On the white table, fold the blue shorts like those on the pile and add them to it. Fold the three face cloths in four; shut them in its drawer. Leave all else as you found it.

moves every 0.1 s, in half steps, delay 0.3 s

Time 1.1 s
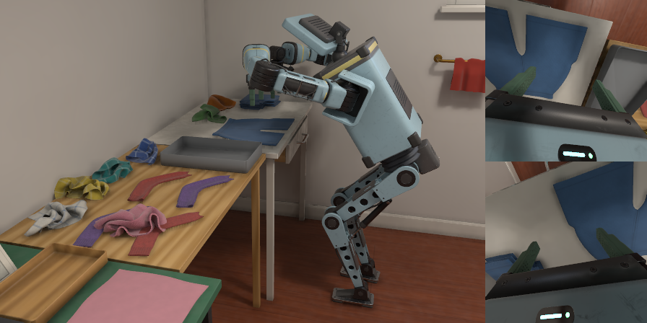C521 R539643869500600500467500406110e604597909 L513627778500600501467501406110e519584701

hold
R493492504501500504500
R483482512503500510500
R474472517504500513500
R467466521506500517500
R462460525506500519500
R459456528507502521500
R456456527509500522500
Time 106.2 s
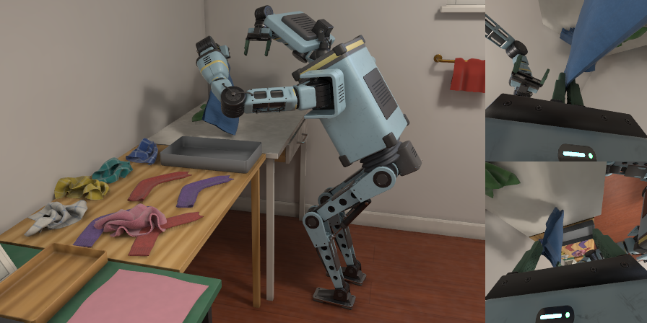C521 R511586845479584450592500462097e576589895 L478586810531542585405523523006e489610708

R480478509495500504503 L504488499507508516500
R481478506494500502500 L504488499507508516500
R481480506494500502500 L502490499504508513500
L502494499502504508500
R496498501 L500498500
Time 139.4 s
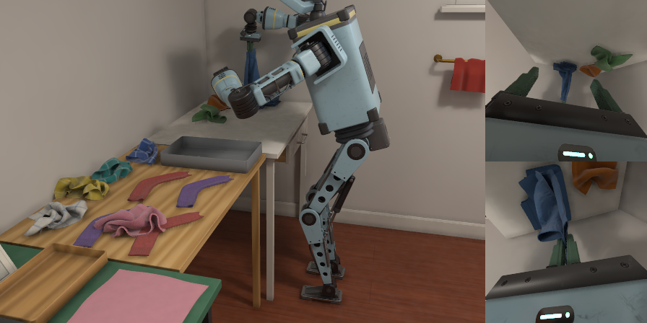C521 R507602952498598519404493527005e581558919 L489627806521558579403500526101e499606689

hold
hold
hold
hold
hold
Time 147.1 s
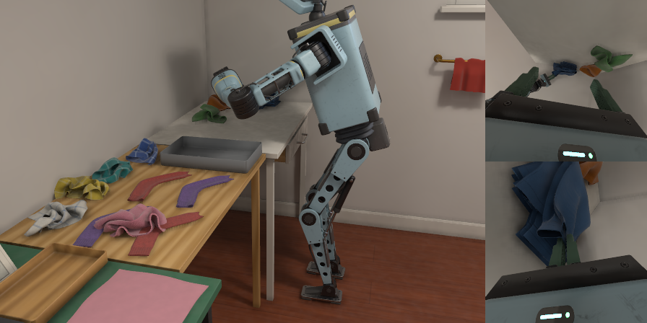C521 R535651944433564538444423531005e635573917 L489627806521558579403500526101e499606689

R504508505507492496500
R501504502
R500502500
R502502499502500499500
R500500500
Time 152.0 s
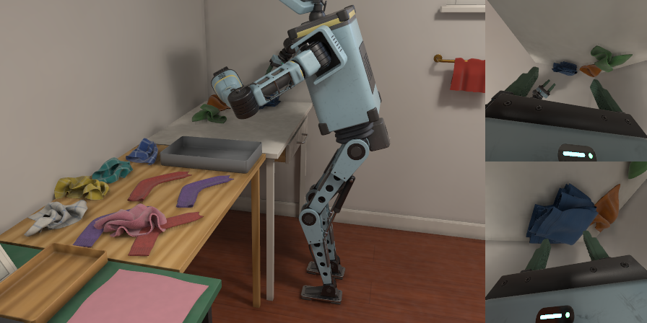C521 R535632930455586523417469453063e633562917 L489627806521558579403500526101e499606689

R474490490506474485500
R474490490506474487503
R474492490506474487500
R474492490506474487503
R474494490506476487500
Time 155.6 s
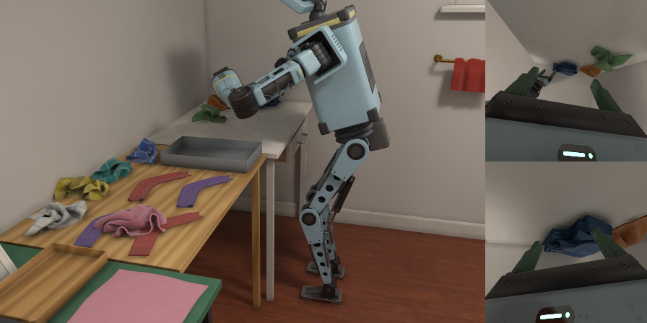C521 R538652911478582553407500462098e611583922 L489627806521558579403500526101e499606689

R512498511506484504495
R516500512506480504500
R517500513506480504496
R516500516506478506500
R514502517507474508495
R514502517509474508500
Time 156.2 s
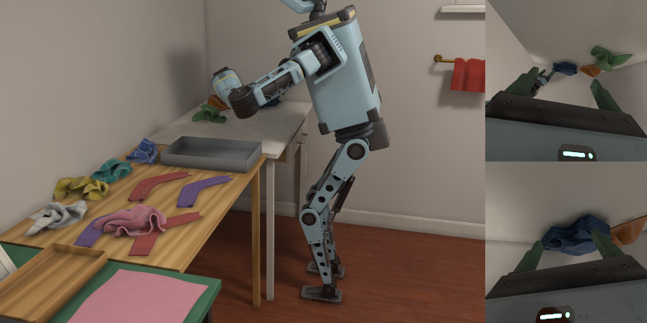C521 R540652913470579553413499451089e618577921 L489627806521558579403500526101e499606689

R514500517509474508495
R512502517509472508500
R510502518509472508495
R507502516509472508500
R505502515509472508496
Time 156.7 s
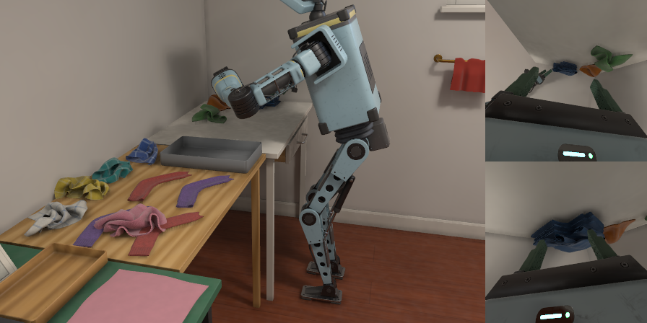C521 R544652917452573549427498432079e627567919 L489627806521558579403500526101e499606689

R505504515509472508500
R503504516507472508500
R501508516506474511500
R499514515506478513500
R495520512506478513500
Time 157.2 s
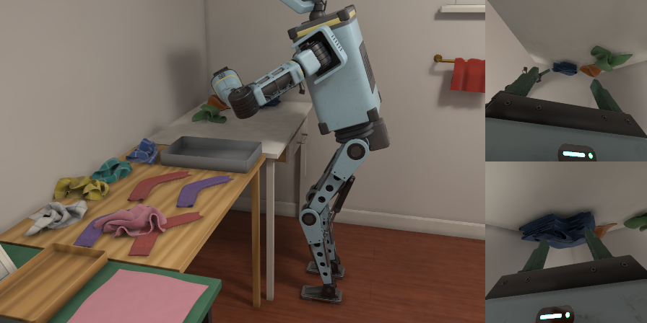C521 R546653921435565539448500414070e632561917 L489627806521558579403500526101e499606689

R493522511506480511500
R493520511505482509500
R492518509502484508500
R496510506502490506500
hold
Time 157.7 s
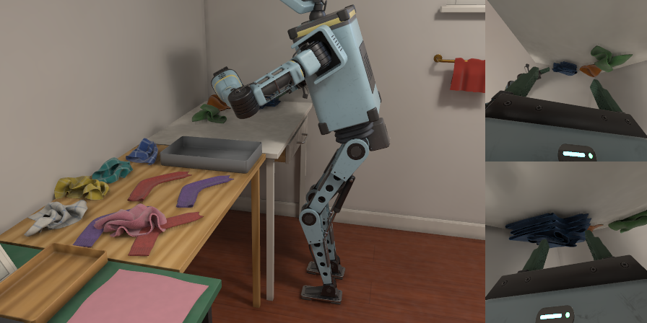C521 R545658925422556527467500405070e632565918 L489627806521558579403500526101e499606689

hold
hold
R492506501
R482510502
R477512501
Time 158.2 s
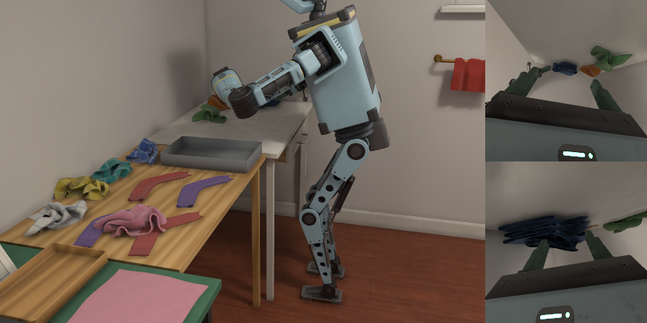C521 R545660926418553523473500404070e631566918 L489627806521558579403500526101e499606689

R481510500
R489506499
hold
hold
R492500502
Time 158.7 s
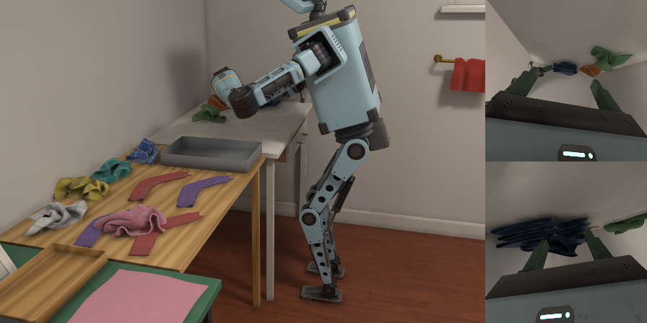C521 R540662926418553523473500404070e628570919 L489627806521558579403500526101e499606689

R485500505
R481500506
R483500506500502500500
R487500504
R489500499500500500500
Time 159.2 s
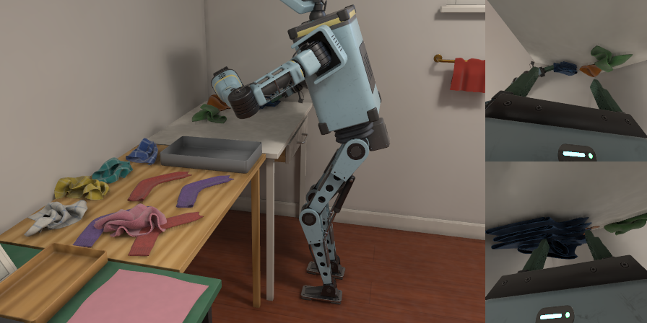C521 R538662927418553523473500404070e627571920 L489627806521558579403500526101e499606689

R491500490
R489500480
R490500476
R489500474
R492498475
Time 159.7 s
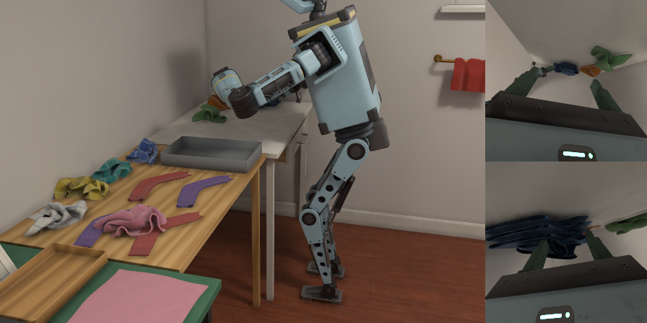C521 R535662926419553524472501404071e626572920 L489627806521558579403500526101e499606689

R493498477
R496498480
R496498480
R496496480
R496496480
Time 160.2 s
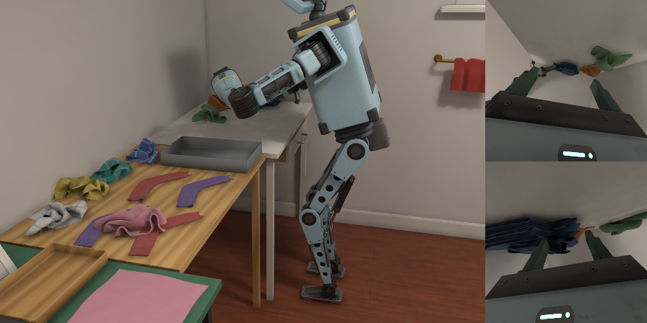C521 R533662919419553523472500404070e625573920 L489627806521558579403500526101e499606689

R496496480
R496496482
R497496484
R498496488
hold
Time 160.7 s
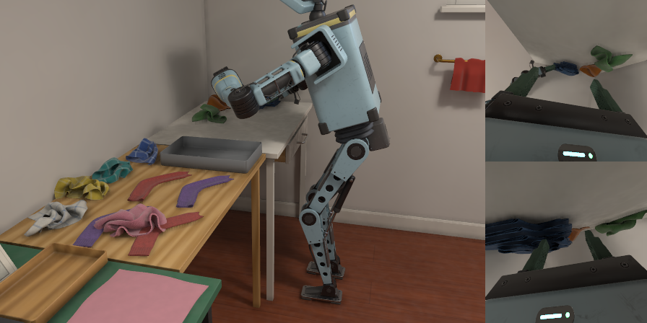C521 R532661914418553523472500404070e624574920 L489627806521558579403500526101e499606689

R499498498
hold
hold
R520498491
R539496485499500498496
R527484485498498492500
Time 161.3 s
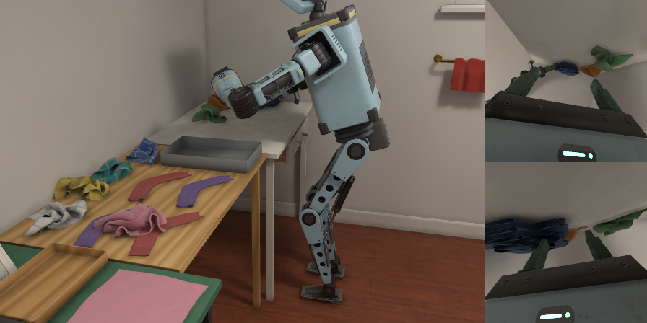C521 R531660912418553523472500404070e624574920 L489627806521558579403500526101e499606689

R504468486496498489496
R486446483495496485500
R479434480496496482497
R474446477496496482500
R470472480494496481497
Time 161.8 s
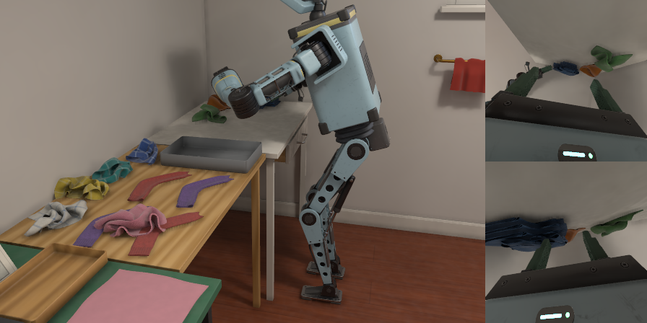C521 R536655909422559521473500404062e629567919 L489627806521558579403500526101e499606689

R466490486496496480500
R460500488496496480500
R453504492495496478500
R448504494495496478495
R441504498495494478500
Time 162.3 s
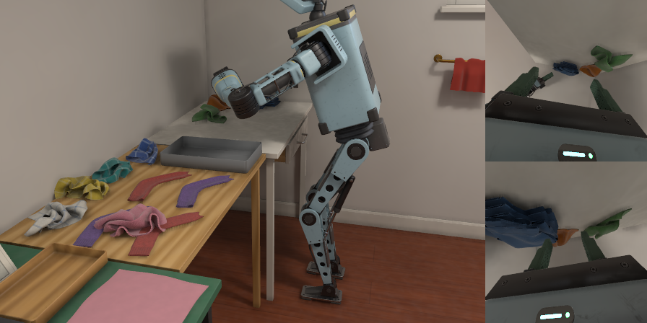C521 R527645904433572516477501403056e625568920 L489627806521558579403500526101e499606689

R435506502495494478497
R428504505496496480500
R424504506498496480500
R421504509498496480500
R418504512496496482495
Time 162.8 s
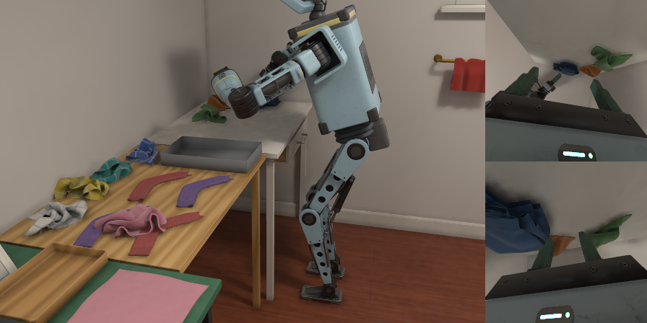C521 R511646904448585510482501402048e609583922 L489627806521558579403500526101e499606689

R416504515496496482500
R418504518497496484500
R418504520498496486500
R421504522499498485497
R425504522499498485500
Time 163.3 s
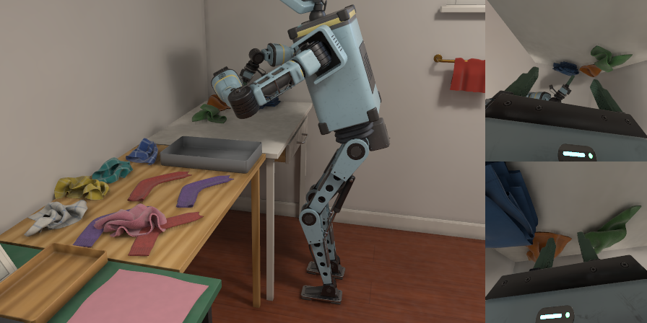C521 R489648907464593505486500401043e582595916 L489627806521558579403500526101e499606689

R433504520501498489500
R460502513500500494500
hold
hold
R501502504
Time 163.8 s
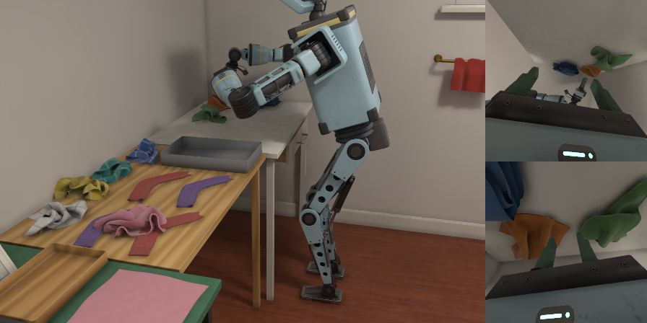C521 R469649912476597502489499401040e558595905 L488627806521558579403500526101e499606689

hold
hold
R493518504
R486538509500500500497
R480550511
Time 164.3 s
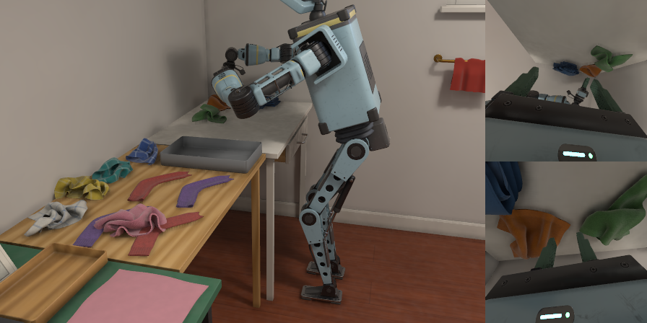C521 R468649912476597503488500401040e558595905 L489627806521558579403500526101e499606689

R477552512502498499500
R475556514
R475554514
R477548514500498500500
R480540511
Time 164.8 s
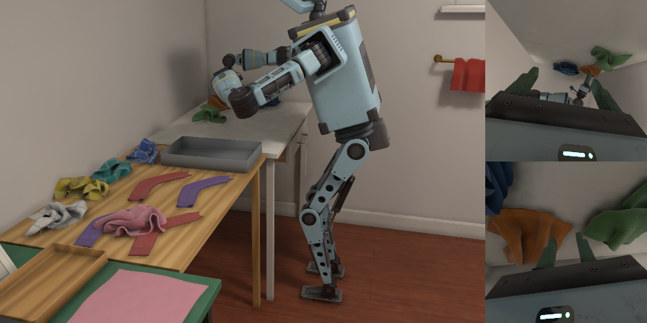C521 R464660915477597502489500401037e550598897 L489627806521558579403500526101e499606689

R491524505502500499500
hold
hold
R501502502
hold
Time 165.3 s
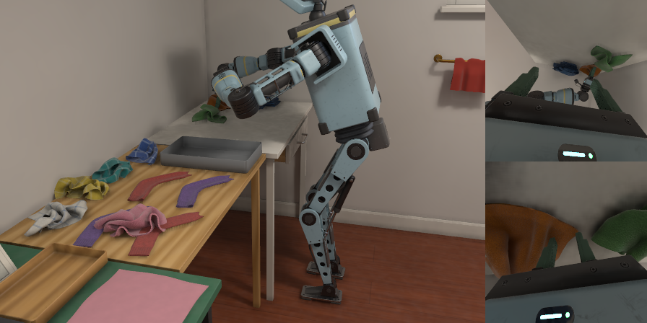C521 R459671917478597502490500400037e540597886 L488627806521558579403500526101e499606689

hold
hold
R500502500
R500504500
R498506501
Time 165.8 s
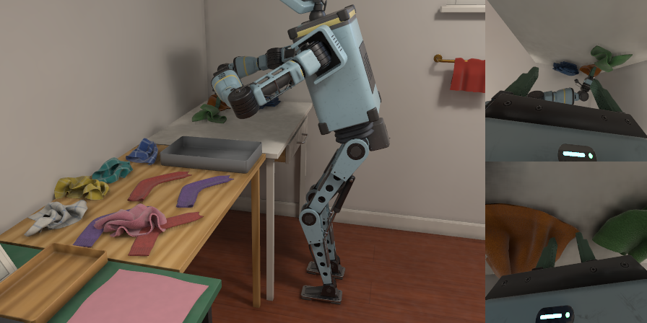C521 R459671917478597503490500400037e540597886 L489627806521558579403500526101e499606689

R498506501
R497506499
R498506501
R498506501
R499506498
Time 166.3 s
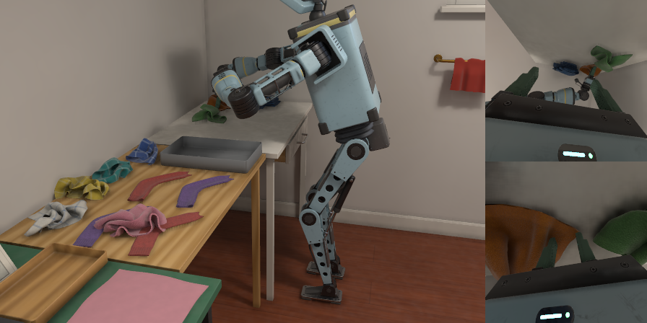C521 R459672917478597503490500400037e537596883 L489627806521558579403500526101e499606689

hold
hold
R500502500
hold
hold
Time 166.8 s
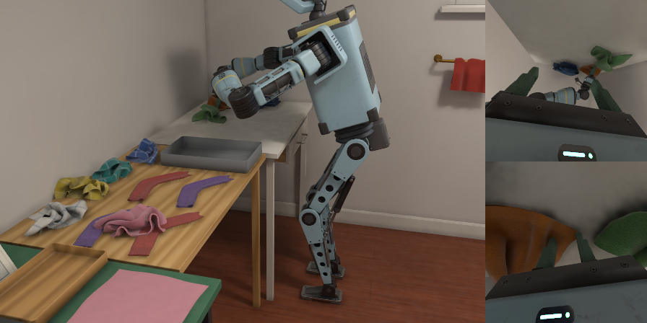C521 R459673917477597503490501400037e535595880 L489627806521558579403500526101e499606689

hold
R496500506500500506500e528520535
R496500506501500515500
R502500506501500516500
R501496502501500516497
R499498498500500513496
